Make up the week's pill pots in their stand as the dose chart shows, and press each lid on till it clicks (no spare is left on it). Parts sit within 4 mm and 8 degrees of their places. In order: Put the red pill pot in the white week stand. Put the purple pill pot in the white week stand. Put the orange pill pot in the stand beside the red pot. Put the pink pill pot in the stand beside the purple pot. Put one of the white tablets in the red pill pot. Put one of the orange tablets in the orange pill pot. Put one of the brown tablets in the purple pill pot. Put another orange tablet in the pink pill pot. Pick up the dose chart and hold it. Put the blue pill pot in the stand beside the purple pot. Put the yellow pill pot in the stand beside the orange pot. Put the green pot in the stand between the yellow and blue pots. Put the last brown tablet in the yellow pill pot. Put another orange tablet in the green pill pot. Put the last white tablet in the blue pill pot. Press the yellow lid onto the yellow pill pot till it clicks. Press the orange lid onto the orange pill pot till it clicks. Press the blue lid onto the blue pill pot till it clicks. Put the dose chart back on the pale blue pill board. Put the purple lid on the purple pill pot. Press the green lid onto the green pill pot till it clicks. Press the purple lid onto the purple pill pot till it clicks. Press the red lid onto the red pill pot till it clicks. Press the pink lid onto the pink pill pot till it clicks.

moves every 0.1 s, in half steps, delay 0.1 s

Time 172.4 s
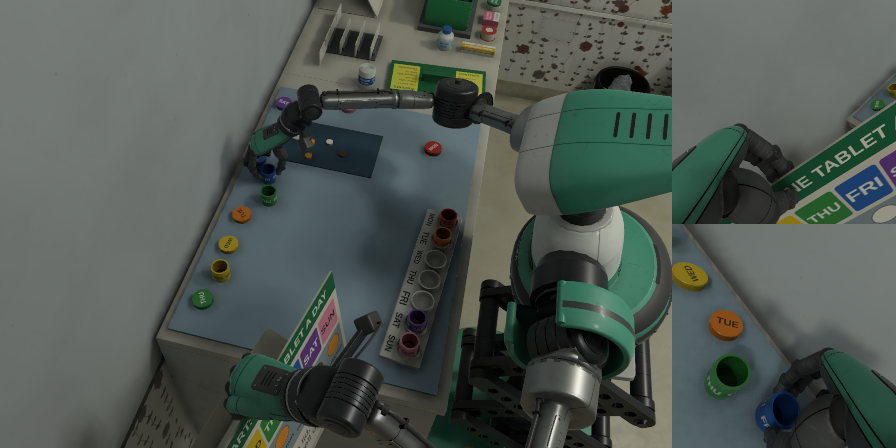C552 R466784506500600500401500487031t515524624i523570625m507571625r490540564l479539557e574740520 L481702330487599506589514457000t515461624i524447625m506447625r490457556l478458551e567714297

hold
Rm500492498r500500497l500500498
R503498501l500500498
Rt501515496i499492498r500500497l500501498
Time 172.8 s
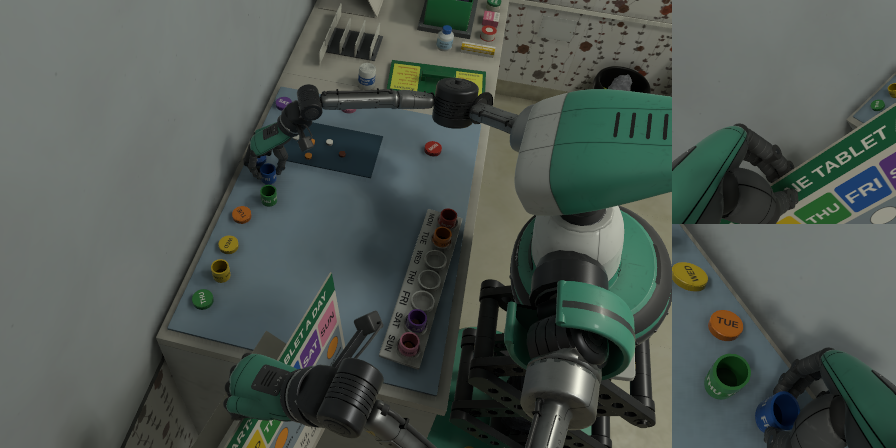C552 R466784506500600500401500487031t515524624i524569625m506570625r491540561l479539555e574740520 L481702330487599506589514457000t515461624i524447625m506447625r490457556l478458551e567714297

Rt501514497i499493498m500493498l500501498
Rt501513497r499501498
Rm500494498l500501499
hold
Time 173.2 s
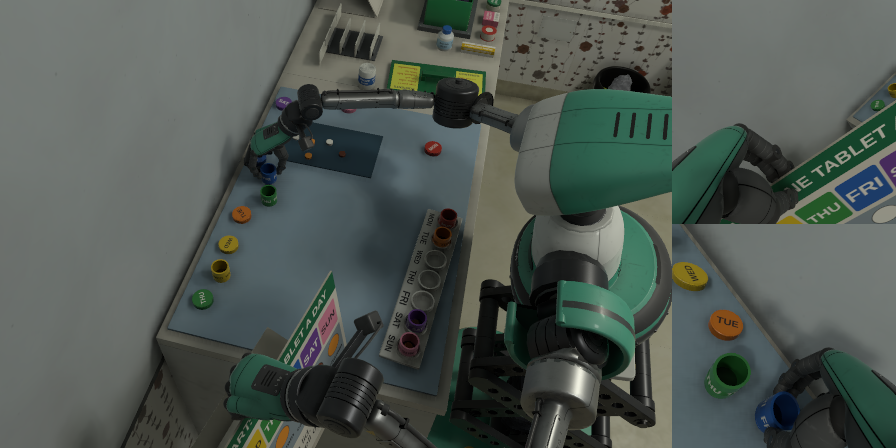C552 R466784506500600500401500487031t515524624i524569625m507570625r490540558l479540552e574740520 L481702330487599506589514457000t515461624i524447625m506447625r490457556l478458551e567714297

R502484499r500501499l500501499
R502460499502496499500l500501499 Lt502487495i499504498
R511436490502486499500
R528424473500476500500r500502499
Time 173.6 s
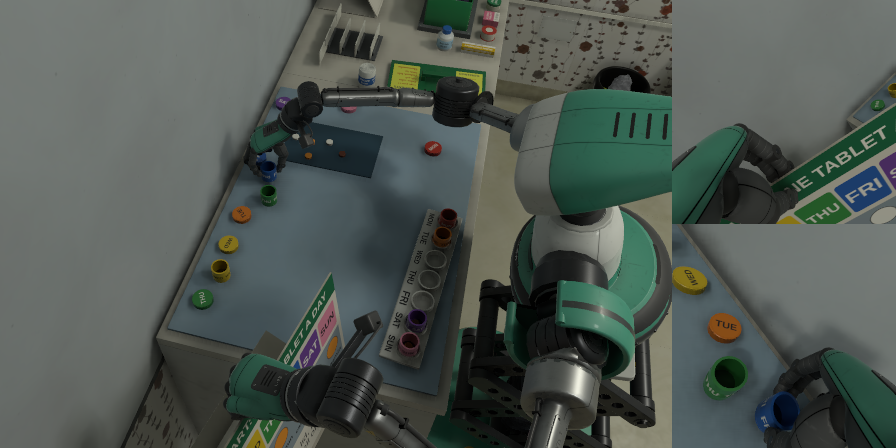C552 R466780506500600500401500486031t515524624i524569625m507570625r490541556l478541551e574739520 L481702330487599506589514457000t515461624i524447625m506447625r490457556l478458551e567714297

R546432456500468500500e522480526
R559460440500462500500e527490528
R566484436499460498500
R566496436497458499500 L500496500
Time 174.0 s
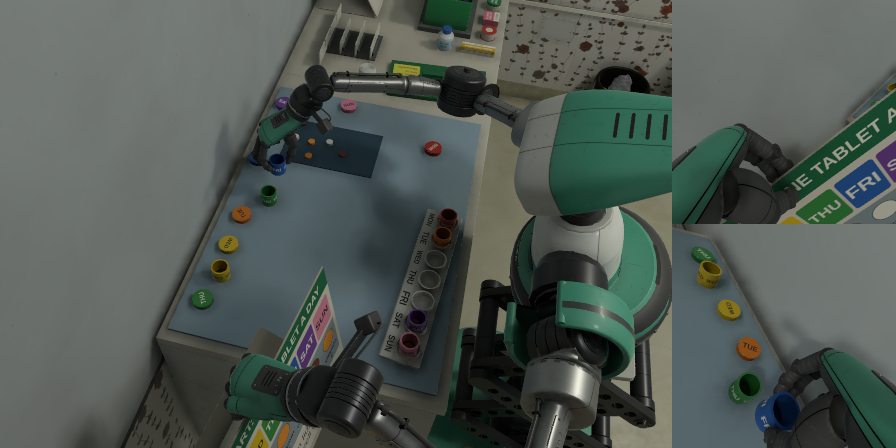C552 R473768499500600501405500469031t515524624i524569625m507570625r490543556l478542551e577735525 L481702330487599506589514457000t515461624i524446625m506447625r490457556l478458551e567714297

R562498437497458499500
R559500440499460498500
R556500443499460498500
R555502446499460498500
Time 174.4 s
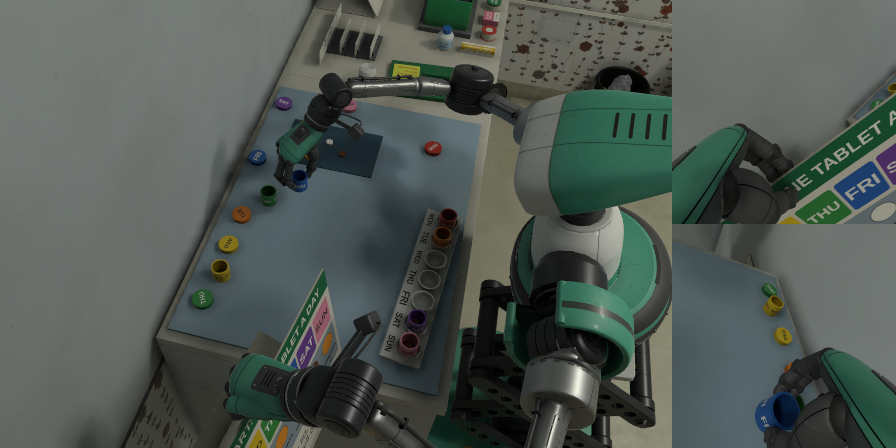C552 R487767484499600501420500440031t515524624i524569625m507570625r490543556l478542551e582737528 L481702330487599506589514457000t515461624i524446625m506447625r490457556l478458551e567714297

R553500447499458498500
R553500447497458499500
R553500447497460499500e500502500
R552500449499460498500
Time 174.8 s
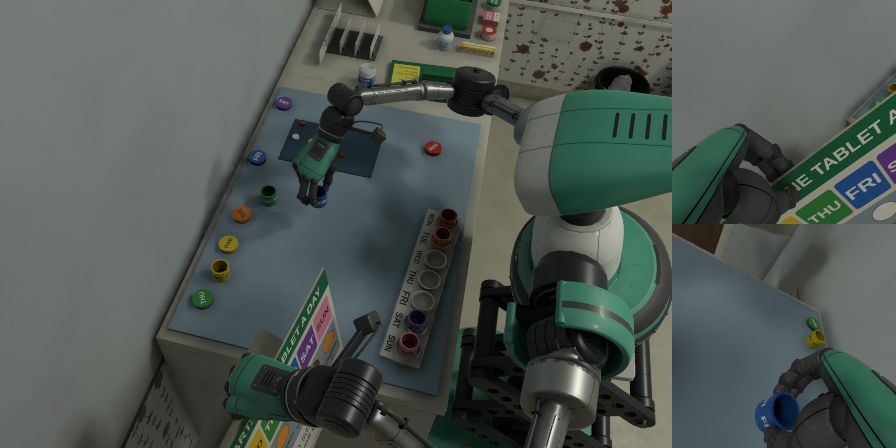C552 R498767473499600501442500419031t515524624i524569625m507570625r490543556l478542551e584740529 L481702330487599506589514457000t515461624i524446625m506447625r490457556l478458551e567714297

R550500450499460498500
R550500450499460498500
R550498450499460498500
R552500449499460498500
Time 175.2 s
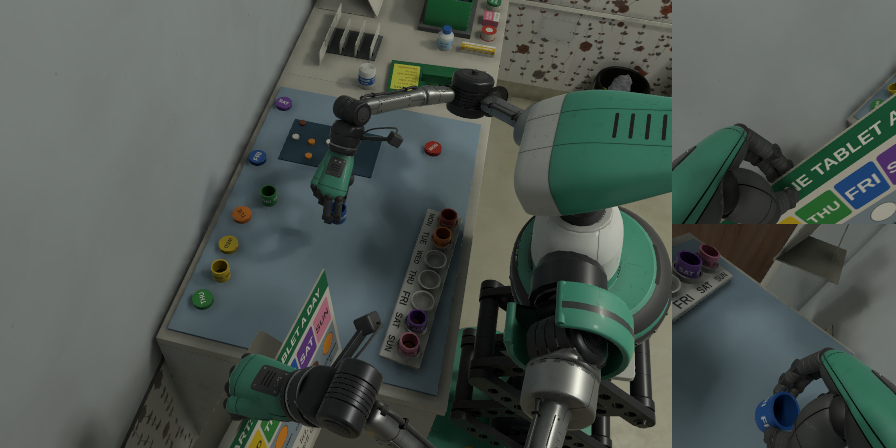C552 R508767464500600501464501407031t515524624i524569625m507570625r490543556l478542551e583740528 L481702330487599506589514457000t515461624i524446625m506447625r490457556l478458551e567714297

R552500449500460500500
R552500449500460500500t502514497
R551498447499460498500
R555498446499460498500e481502482
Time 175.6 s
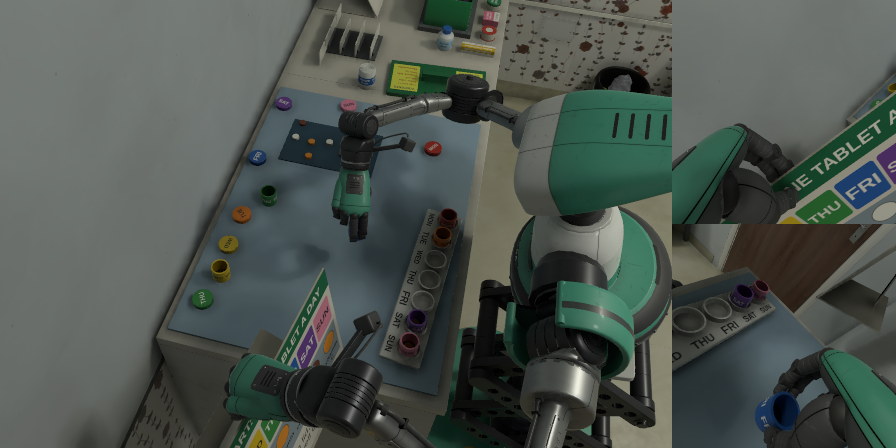C552 R520767452499600501496501400031t515524624i524569625m507570625r490543556l478542551e580742525 L481702330487599506589514457000t515461624i524446625m506447625r490457556l478458551e567714297

R557500445499460498500e480500480
R558498443500460500500
R562500437500460500500
R565500434499462498500
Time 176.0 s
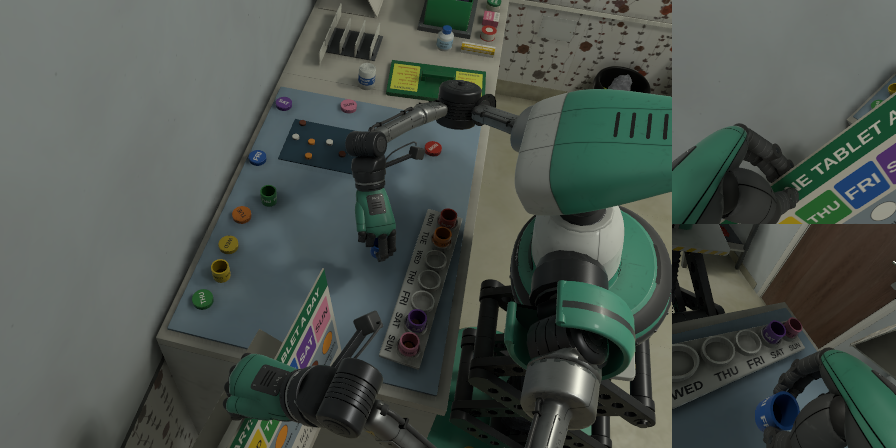C552 R530767441500600501522501402031t515524624i524569625m507570625r490543556l478542551e575743521 L481702330487599506589515457000t515461624i524446625m506447625r490457556l478458551e567714297

R567502433499462498500
R567504433497466499500
R561510439498472501500
R551514452500478500500e480506469 Lt500488495m500507496
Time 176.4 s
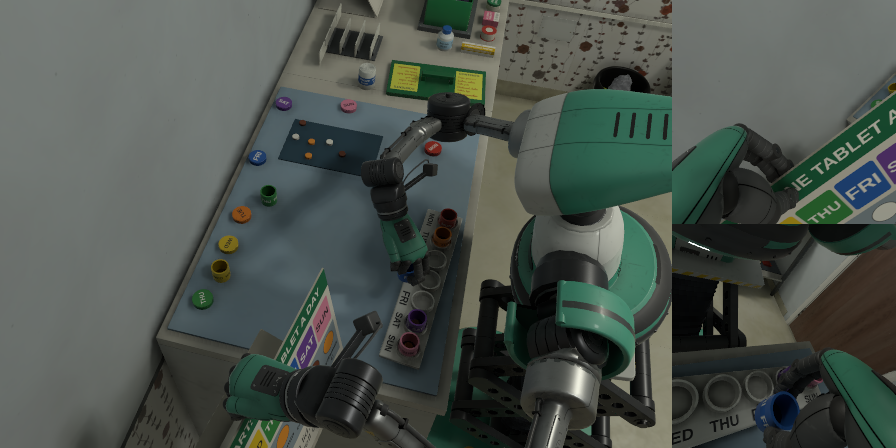C552 R545768425500600501551501414031t515524624i524569625m507570625r490543556l478542551e569745512 L481702330487599506589514457000t515461624i524446625m506447625r490457556l478458551e567714297

R535514468500486500500e486502480
R516506486
R503502497
hold
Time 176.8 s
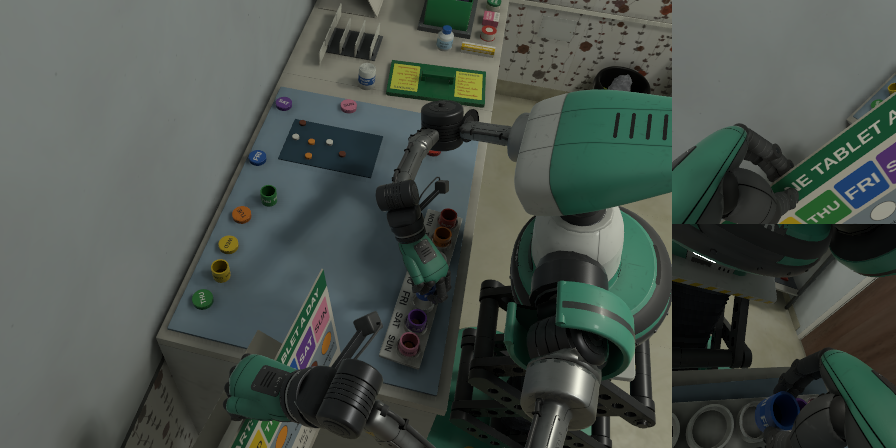C552 R552771418500600501560501420031t515524624i524569625m507570625r490543556l478542551e566746508 L481702330487599506589514457000t515461624i524447625m507448624r490457556l478458551e567714297

hold
R501514502499500498500
R501528504497500499500
R501532504
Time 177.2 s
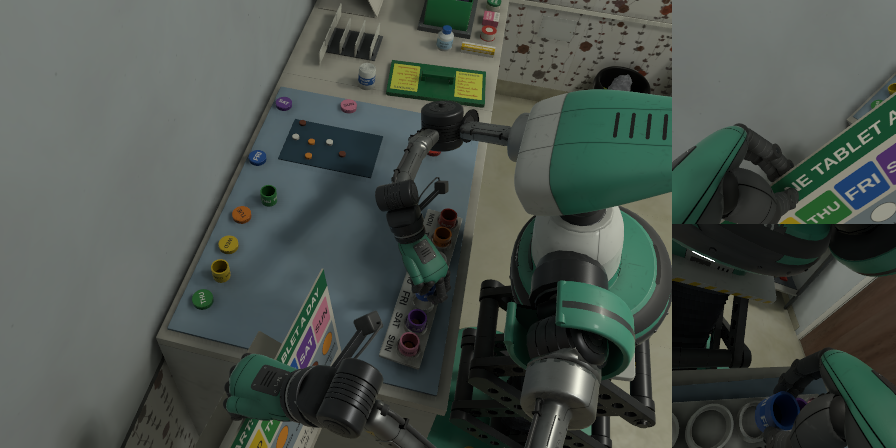C552 R552772418500600501560500420031t515524624i524569625m507570625r490543556l478542551e566747508 L481702330487599506589515457000t515461624i524447625m507448624r490457556l478458551e567714297

R503528501
R500522500
R500518500
R501514502
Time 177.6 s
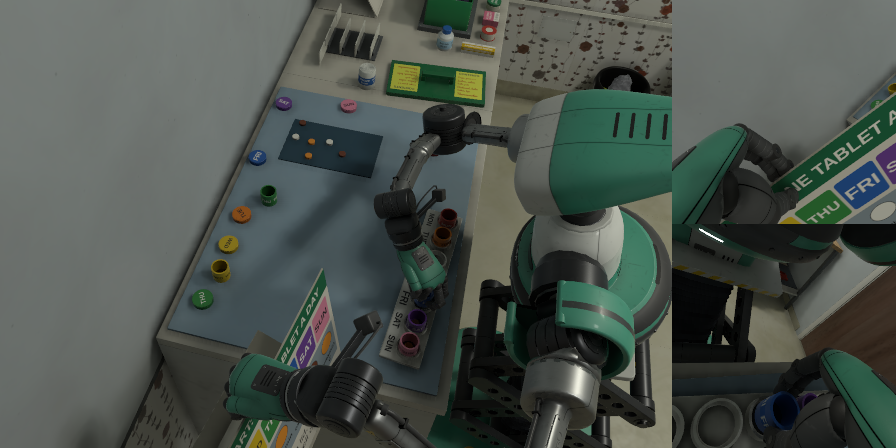C552 R552778418500600500560500420031t515524624i524569625m507570625r490543556l478542551e568750509 L481702330487599506589514457000t515461624i524447625m507448624r490457556l478458551e567714297

R503510501
R502506499
R502504499t501510498i500495499m499495499
Rt500503500i500498500m500498500
